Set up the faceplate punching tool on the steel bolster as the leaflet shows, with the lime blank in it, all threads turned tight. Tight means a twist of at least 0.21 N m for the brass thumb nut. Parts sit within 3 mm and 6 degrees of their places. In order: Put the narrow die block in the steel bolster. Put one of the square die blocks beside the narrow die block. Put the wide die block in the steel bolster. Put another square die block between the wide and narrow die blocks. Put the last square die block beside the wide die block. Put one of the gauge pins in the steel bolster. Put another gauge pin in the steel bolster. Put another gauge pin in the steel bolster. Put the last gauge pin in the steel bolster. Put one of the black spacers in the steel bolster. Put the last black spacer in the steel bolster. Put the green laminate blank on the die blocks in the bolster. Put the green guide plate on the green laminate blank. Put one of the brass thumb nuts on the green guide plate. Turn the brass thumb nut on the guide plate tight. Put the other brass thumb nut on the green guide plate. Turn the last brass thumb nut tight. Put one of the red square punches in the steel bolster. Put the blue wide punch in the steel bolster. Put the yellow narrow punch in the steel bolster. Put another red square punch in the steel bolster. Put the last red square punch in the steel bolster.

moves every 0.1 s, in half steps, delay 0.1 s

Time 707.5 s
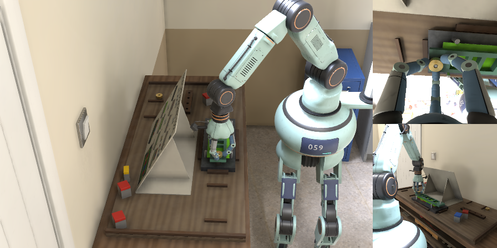C534 R518768603500600500551500586027t500478647i525508647m487511646e577650635

Rt500492500i501505500m487505500
Rt500495500i498503500m491503500
Rt500499500i497501500
Rt500501500m500499500
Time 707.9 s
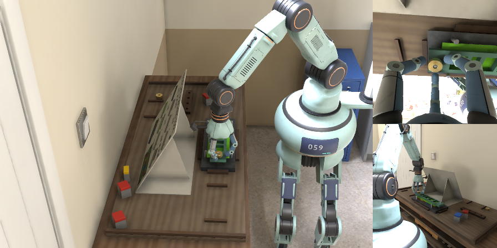C534 R518768603500600500552500585043t500471646i527514647m476515646e577650635

hold
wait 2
R500480500
R500462506500498500500t500499500i500501500
R501462534500488500500
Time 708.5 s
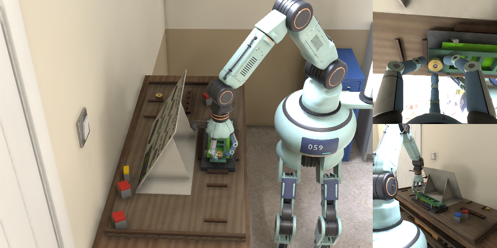C534 R518768603500600500552500585041t500472646i525514647m475514646e578649635

R500472565500478500500
R501484588500470500500
R501494602501464499500
R500500606501462499500
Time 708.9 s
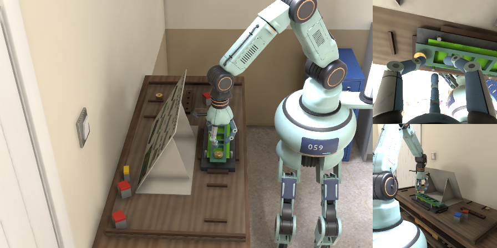C534 R518760616499600500539501592042t500471646i525515647m475514646e582644642

R500500606500462500500
R501500605501462501500
R501500605503462500500
R501500605503462500500
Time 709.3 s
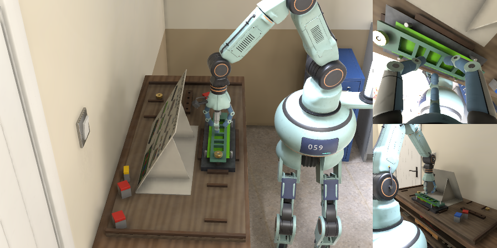C534 R518760636500600499515501599042t500471646i525515647m475514646e584640651

R500502606503462500500
R500502606503462500500
R496500605501462501500
R489502604500464500500
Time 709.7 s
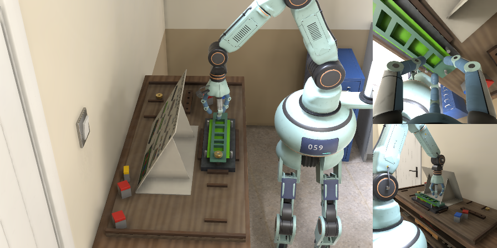C534 R519760662500600500482500598042t500471646i525515647m475514646e583639659

R479506603501464499500
R464508598503466500500
R453510593503468500500
R443512586503470500500
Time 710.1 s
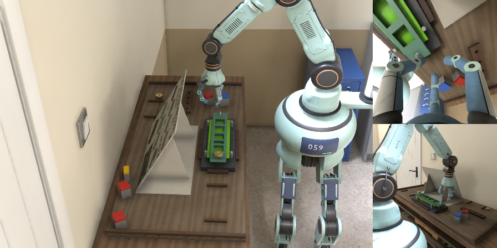C534 R514761684500600499457501590042t500471646i525515647m475514646e577641669

R432514579501472501500
R424516571501476501500
R418518563501480501500
R415518560501482501500
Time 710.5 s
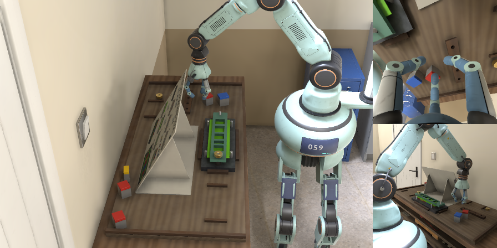C534 R500764702500600499439501579042t500471646i525515647m475514646e565649678

R415518557501482501500
R415518557501482501500
R415518557501482501500
R415518557501482501500
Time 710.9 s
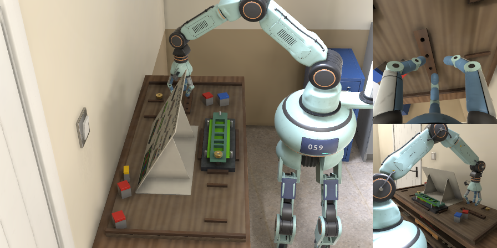C534 R482768715501600500429501570042t500471646i525515647m475514646e552663687

R417518554500482503500
R427518547500484503500
R441518538501488501500
R461520524501492501500
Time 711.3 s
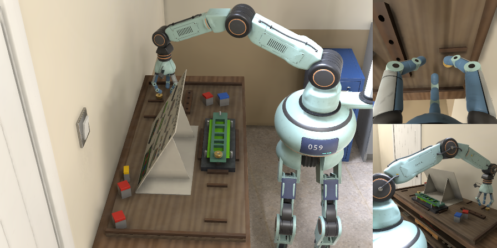C534 R464772727501600499420501560042t500471646i525515647m475514646e541683697

R479520514
R492512506500498503500
hold
hold
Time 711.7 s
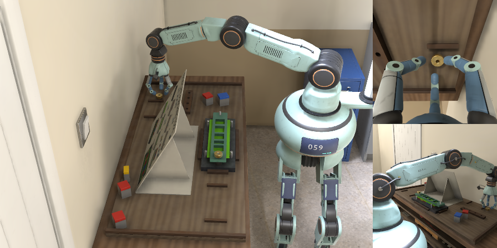C534 R459776730501600500418501557042t500471646i525515647m475514646e538694700

hold
hold
R493506496
R490514493
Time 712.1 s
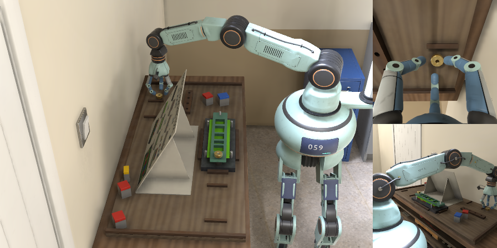C534 R459776730500600500418500557042t500471646i525515647m475514646e538694700

R491516495
R496516499
R500516500
R500516500
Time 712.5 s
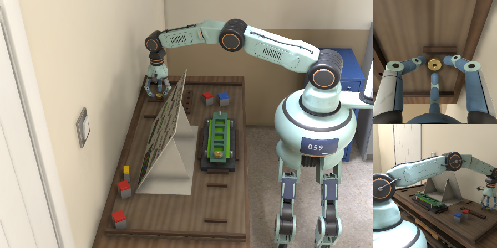C534 R457778730500600500418500557042t500471646i525515647m475514646e536697700

hold
hold
R500500500t500504500i496498500m503498500
hold
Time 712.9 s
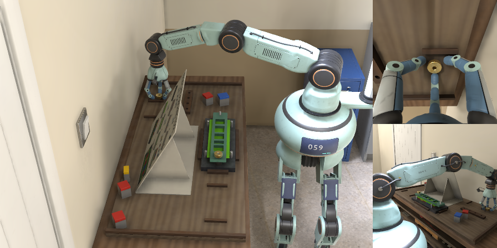C534 R457781730500600500418500557042t500471646i525515647m475514646e536698700

Rt500504500i496498500m503498500
Rt500504500i496497500m503498500
Rt500504500i496497500m503498500
Rt500504500i496497500m503498500
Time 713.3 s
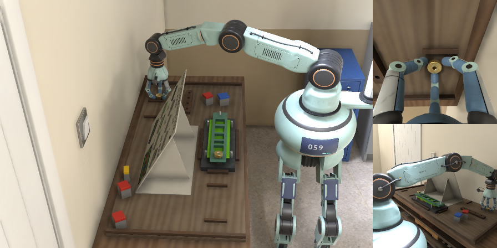C534 R457781730500600500418500557033t500475646i521512647m479512646e536698700

Rt500504501i495498500m503498501
Rt500504501i495498500m504498501
Rt500502499i496498498m504498499
Rt500508495i489493493m511494493
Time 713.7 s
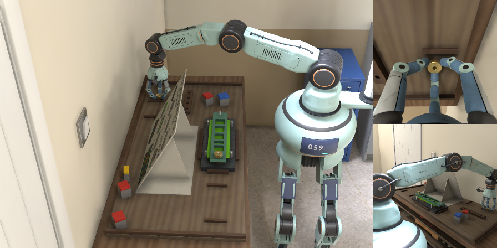C534 R457781730500600500418500557026t500479647i518510647m481511647e536698700

Rt500514492i482488488m518490488
Rt500516492i481488488m519489488
Rt500515493i482489489m518490490
Rm517490491
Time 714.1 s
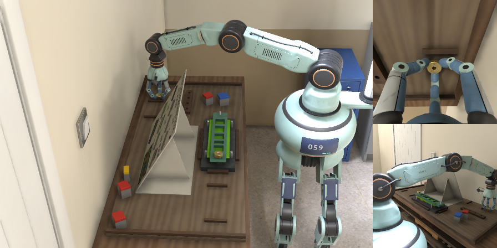C534 R457781730500600500418500557023t500480646i516509646m483510645e536698700

hold
hold
R503484497500498500500
R511470491501490499500
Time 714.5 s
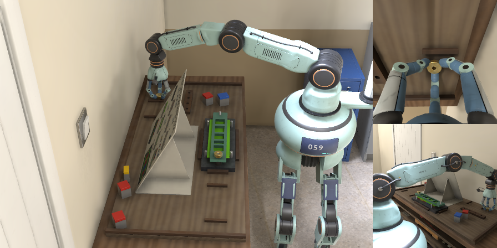C534 R457781730500600500418500557023t500480646i516509646m483510645e536698700

R529470475501472499500
R545478460500454500500
R557480452500442500500i482489490m516489491
R563482449500438500500
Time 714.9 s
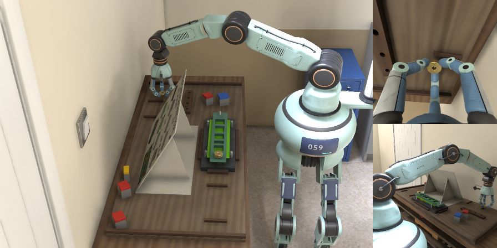C534 R462776725500600500408500539023t500480646i516509646m483510645e540685695

R563482446500436500500
R563484446500436497500
R563484446500436497500
R562484448500436497500
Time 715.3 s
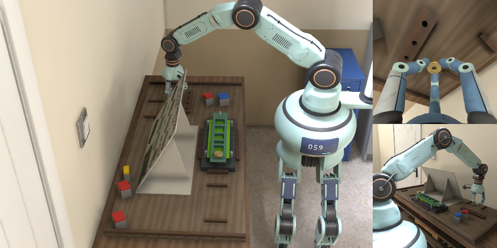C534 R474772715499600500400499498022t500480646i516509646m483509645e548667687

R563482446501436499500
R562482448500438500500
R562482448499438499500
R562484448500436497500
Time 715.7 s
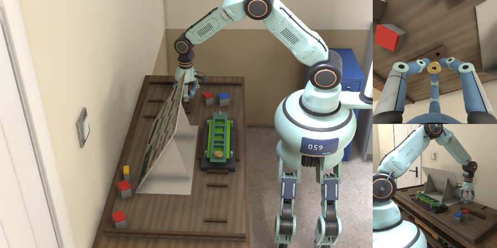C534 R490768701499600500415499447022t500480646i516509646m483509645e558655679

R560484447500436497500
R560484447501436499500t500516492i484488490
R563482446500436500500
R563482446499436499500
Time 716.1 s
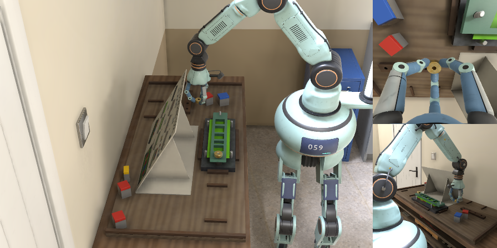C534 R503765690499600500450500414022t500480646i516509646m483509645e568647672

R562484448500438497500
R556486451501442499500
R549490458500448500500
R542496466499458499500
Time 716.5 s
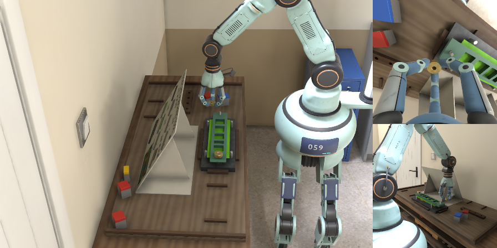C534 R516761679499600501494501400022t500480646i516509646m483509645e580640666

R526504478499472499500
R515512487499484499500
hold
R501502499m516488490
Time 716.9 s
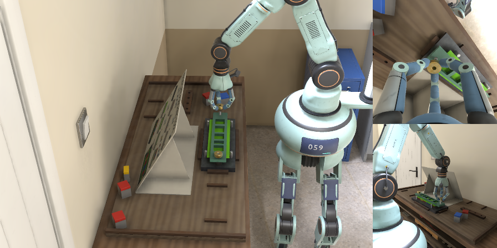C534 R523761673499600500517500401022t500480646i516509646m483509645e584638663

hold
hold
R499506499504500498500
R498510496506500497500
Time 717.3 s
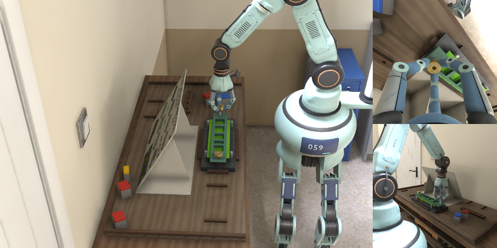C534 R523762673500600500518500402022t500480646i516509646m483509645e584638663

R497512494503500497500
R500512497
R500512500
R500514500
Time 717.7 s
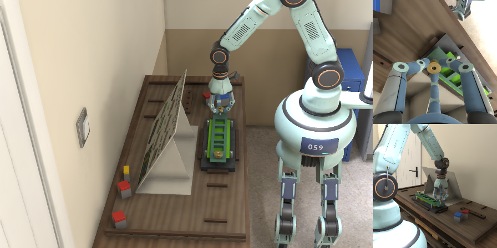C534 R523765672502600502518502402022t500480646i516509646m483509645e582639663

R500512500
R500510500
R500506500
hold
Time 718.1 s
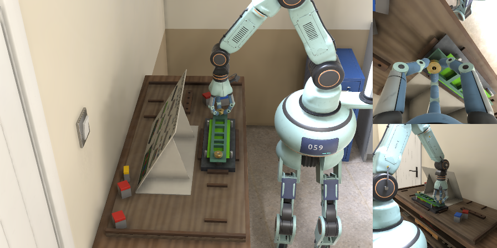C534 R523767672502600502518502402022t500480646i516509646m483509645e580640663

hold
R500504500501548501500i485488491m515489491
R500504500501598501500
R500504500500618503500
